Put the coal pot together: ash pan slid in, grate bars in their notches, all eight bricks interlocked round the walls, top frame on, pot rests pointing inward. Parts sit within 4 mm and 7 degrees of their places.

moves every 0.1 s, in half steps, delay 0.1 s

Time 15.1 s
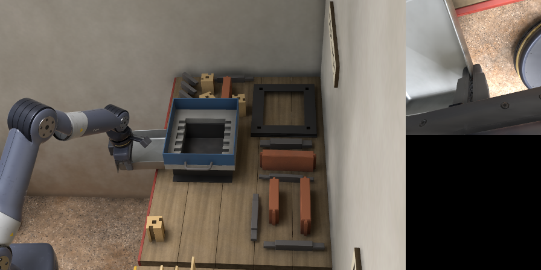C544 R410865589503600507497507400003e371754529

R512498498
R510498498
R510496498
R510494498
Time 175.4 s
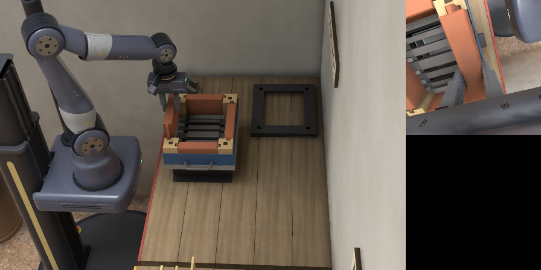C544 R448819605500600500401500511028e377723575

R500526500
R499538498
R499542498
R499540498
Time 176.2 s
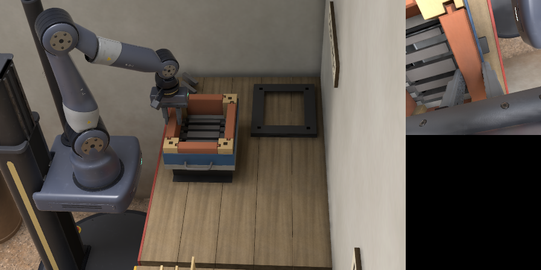C544 R448834605500600500401500511028e386723579

R499498498
hold
hold
R499502498500500500510
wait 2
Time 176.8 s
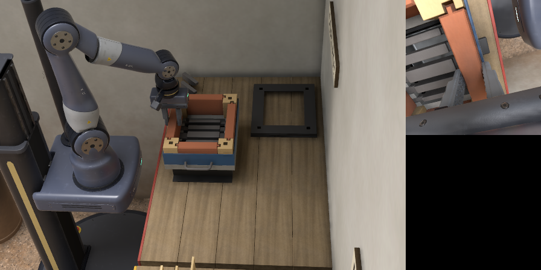C544 R448834605500600500401500511033e386723579

hold
R500490500
R500474500
R499448498500500500507
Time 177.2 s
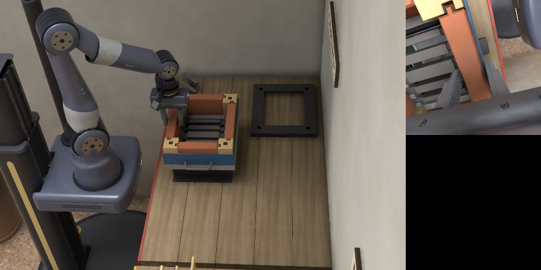C544 R448834605500600500401500511038e386723579

R499422498
R499420498500500500511
R497440499
R499464498500500500500
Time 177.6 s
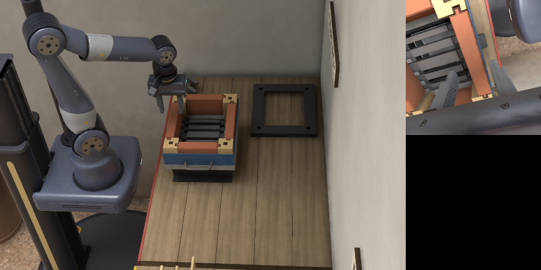C544 R448819605500600500401500511050e377723575

hold
hold
R500500500
hold
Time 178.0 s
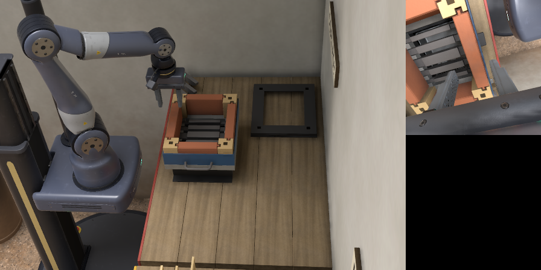C544 R447815605500600500401500511050e375724574

B500503500
B500514500
B500528500
B500542500
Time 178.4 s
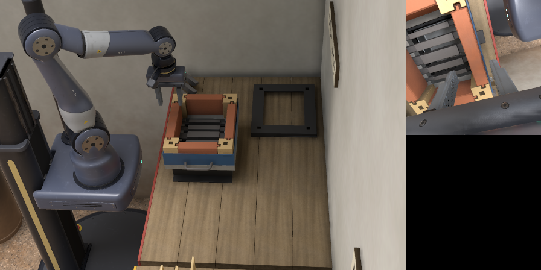C544 R448814608500600500401500511050e375724576

B499551500
B499557501
B499558501
B500556500
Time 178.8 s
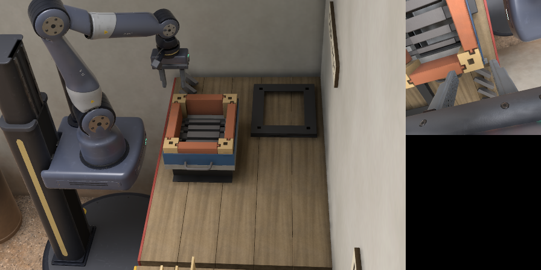C544 R450815631500600500401500511050e377724597

B500549500
B500539500
B500527500
B500513500
